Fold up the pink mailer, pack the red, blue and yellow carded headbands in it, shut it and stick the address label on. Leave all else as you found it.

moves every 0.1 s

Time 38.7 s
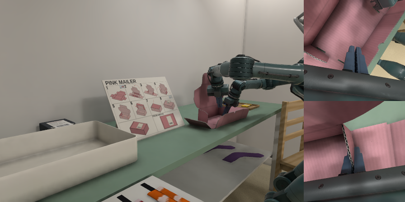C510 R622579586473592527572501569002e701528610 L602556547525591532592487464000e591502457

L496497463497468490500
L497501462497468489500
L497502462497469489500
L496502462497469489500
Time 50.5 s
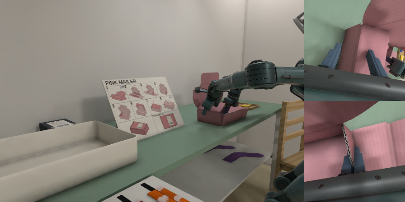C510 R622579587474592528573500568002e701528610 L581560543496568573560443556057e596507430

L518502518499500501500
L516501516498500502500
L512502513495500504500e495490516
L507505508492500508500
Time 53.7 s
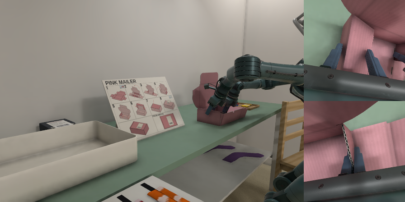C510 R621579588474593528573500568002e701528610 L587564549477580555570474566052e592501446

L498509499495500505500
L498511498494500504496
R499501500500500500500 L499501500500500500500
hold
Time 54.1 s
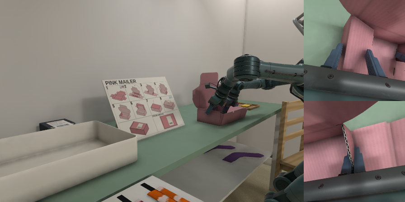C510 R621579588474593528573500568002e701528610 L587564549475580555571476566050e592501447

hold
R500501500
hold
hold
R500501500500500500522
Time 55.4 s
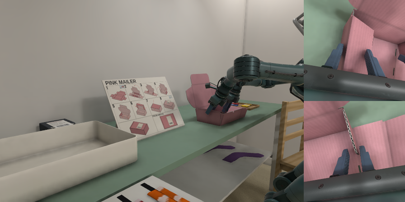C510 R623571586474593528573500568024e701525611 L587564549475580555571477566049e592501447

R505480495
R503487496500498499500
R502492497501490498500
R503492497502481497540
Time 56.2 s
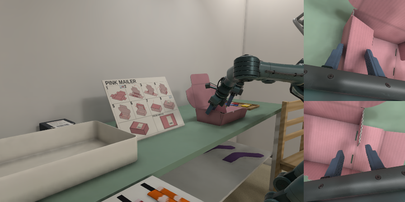C510 R626560582471594519533491594053e704518614 L587564549475580555571477566049e592501447

R504493495503470495540
R505494495503469494540
R505496495503469494537
R506497494503470495500
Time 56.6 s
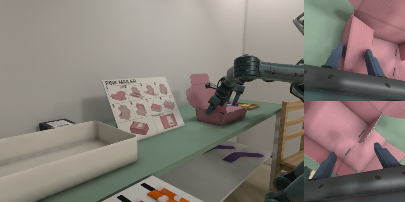C510 R628558580472595511487485598089e706516616 L587564549475580555571477566049e592501447

R507499494503470495500
R507500493503470494500e501493501
R507501493503470494500
R506501494503471495500
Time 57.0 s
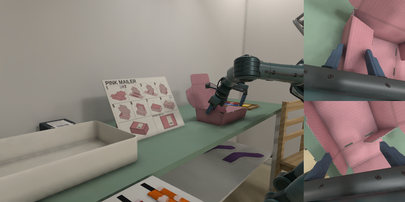C510 R632557577477597503445484582108e707513616 L587564549475580555571477566049e592502447

R504501497502482497500
hold
R500501500
hold
hold
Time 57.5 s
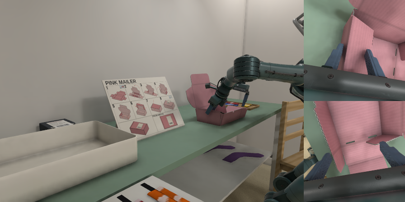C510 R633558576479598502432484572108e707513616 L587564549475580555571477566049e592502447

hold
R502502496502500497500 L499502500
R504505493503500496500 L499499500
R502510494503500497500
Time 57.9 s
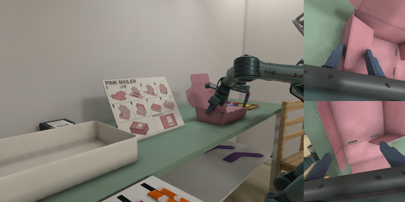C510 R634559574482598504432484571108e705513615 L587564549475580555571477566048e592501447

R501514499 L500499500
R497513504
R494508508
R495506505
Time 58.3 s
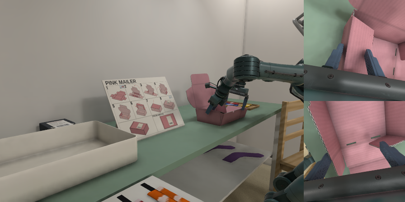C510 R632563576483598505432484571108e705515615 L587564549475580555571477566048e592501447

R498506502500500500497
R499506500500500500497
R500507500500500500497
R501509500
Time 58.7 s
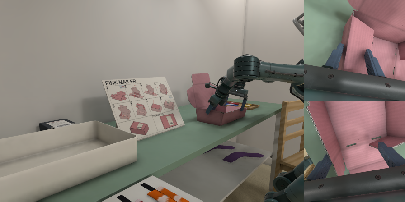C510 R632565576482598506432484571102e704516615 L587563549475580555571477566048e592501447

R501511500500500500497
R501512500
R502511499499500499497
R501508499
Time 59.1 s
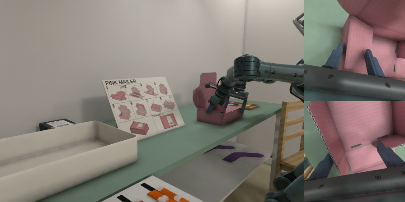C510 R632569576482598506432483571096e705518615 L587563549475580555571477566048e592501447

R500506500499500499497
R501506500 L499501500
R502506499499500499497
hold
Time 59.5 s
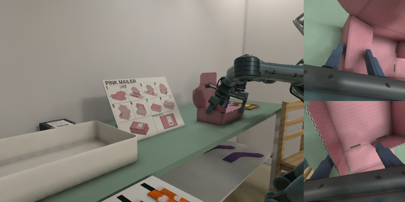C510 R632569576481598507432481571090e705518615 L587564549475580555571477566048e592501447

R502506499498500498497
hold
R502505499498500497497
hold
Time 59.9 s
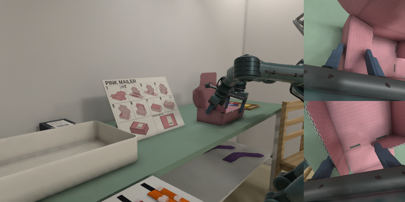C510 R632569576481598507432482571085e705518615 L587564549475580555571477566048e592501447

R502505498498500498497
R502505498498500498505
R500504500 L499500500
R499501501 L500499500
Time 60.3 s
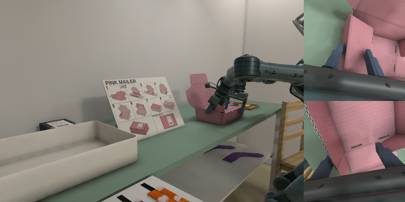C510 R632570576483598506432484571090e705519615 L587563549475580555571477566048e592501447

R499501501499500500496
R498501502500500500492
R498500502
R498499502500500500496
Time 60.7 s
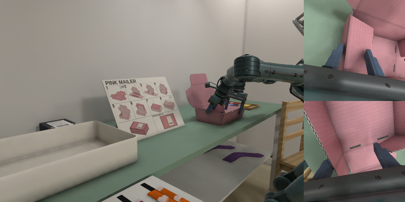C510 R632571576483598505432484571079e705519615 L587563549475580554571477566048e592501447

hold
R498500502
R499500501500500500496
hold
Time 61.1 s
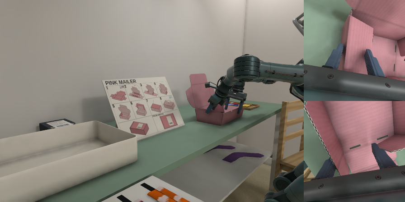C510 R631570577483598505432484571075e705519615 L587563549475580555571477566048e592501447

R499500501
hold
R500500500
hold
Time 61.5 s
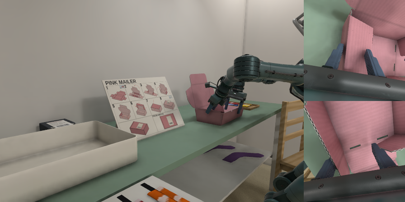C510 R631570577483598505432484571075e705519615 L587563549475580554571477567048e592501447

hold
hold
R502491501502496501500 L500503500
R504483502504493501500 L500505500
R503481502503495501500 L500506500
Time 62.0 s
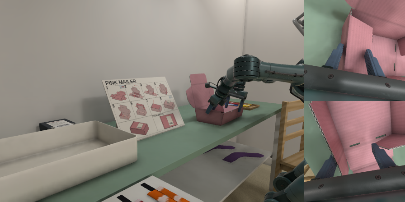C510 R632567578481598507428482567075e705517615 L587563549475580555571477566048e592501447

R499485502501498500508e500488501 L499507500
R495491504 L499506499
R492496506500500500520
R491499508
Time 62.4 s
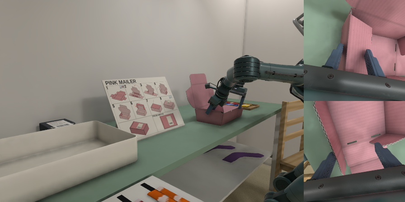C510 R630562579481598508427481566092e705514615 L587564550475580555571476566048e592502447

R491501509500500500519
R494504506 L499503499
R497507503 L500501499
R499508501 L500499499
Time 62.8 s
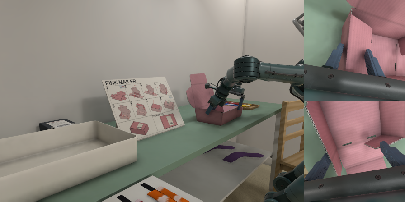C510 R628564582481598507427481566110e704514615 L587564549475580555571476566048e592502447

R500506500500500500496 L500496500
R501505499
R502505498500500500492
R502506498
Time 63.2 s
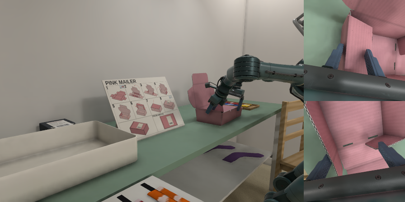C510 R628566581481598508427481566100e704515615 L587563549475580554571477566048e592502447

R502506498500500500494
R502507498
R502506499499500499495
R502507499
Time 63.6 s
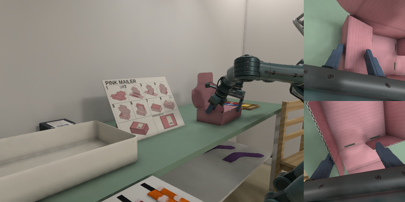C510 R629567580481598508427480566089e705516615 L587563549475580554571477566048e592502447

R502507499
R501507500
hold
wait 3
L500500499
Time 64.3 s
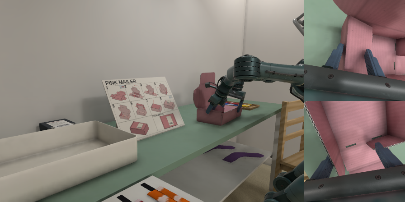C510 R629568580480598508427480566089e705517615 L587563549475580555571477566048e592501447

hold
hold
hold
R500506501499500499494 L499502499496494502500e499494510
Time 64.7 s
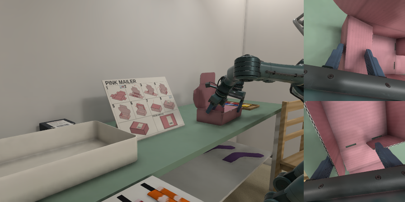C510 R629568580480598508427480566089e705517615 L587563549475580555571477566048e592501447

L498503498493489505500
R500506501 L498502500494491504500
hold
L498503500500499500500
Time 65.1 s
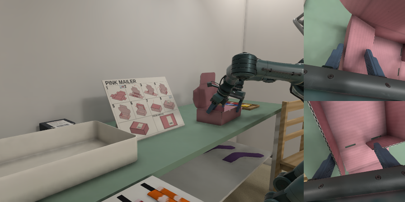C510 R629568580480598508427479566084e705517615 L587563548466582546564485575048e591499452

L499506500501500499497
L499509500500500500500
L499510500497500502496
L499511500495500504500
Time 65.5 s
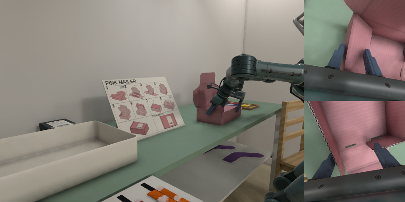C510 R629568580480598508427479566084e705517615 L587566548466582545564486575042e591501453

L499510499494500505500
L499507499495500504500
hold
hold
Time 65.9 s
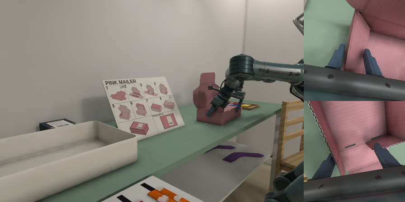C510 R629568580479598508427479566084e705517615 L587569548461583540565494576042e591501457

hold
L499504500499500501494
L498506499497500502487
L497507497496500503500
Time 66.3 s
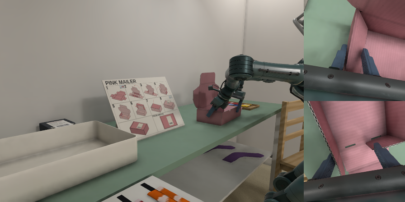C510 R629568580479598508427479566084e705517615 L586570548460583538564496576029e591501457

L497508498496500503490
L496509496
L495511495498500501490
L494513494497500501490e500500501
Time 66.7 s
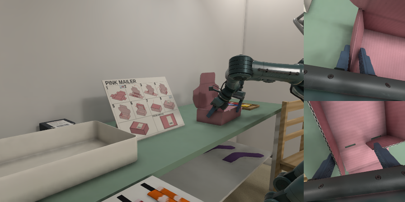C510 R629568580479597508428479566084e705517615 L585571547457583536565501576019e591501458

L493513493495500502490
L494512494495500502492
L495511495496500501493
L496510496497499500494
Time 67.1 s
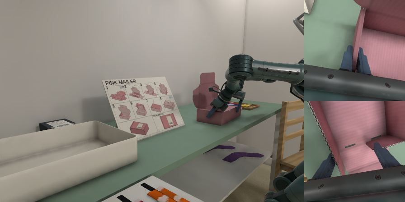C510 R629568580479597508428479566084e705517615 L585572546456582535566503575010e591500459

L496510497497499501495
L496510497496499501495
hold
hold
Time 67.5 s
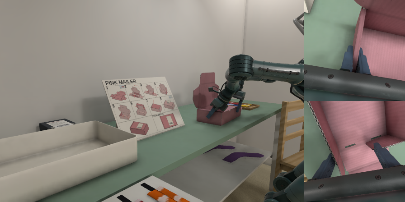C510 R629568580479597508428479566084e705517615 L585572546456582535565503576008e591500458

hold
hold
hold
L496515497496499501508
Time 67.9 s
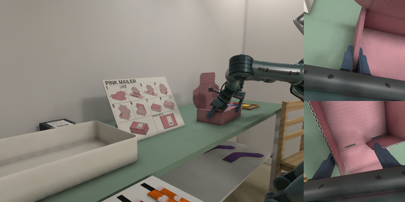C510 R629568580479597508428479566084e705517615 L585572546456582535565503576008e591500458

L495520498
L495524498
L496523497497499501508
L497523497
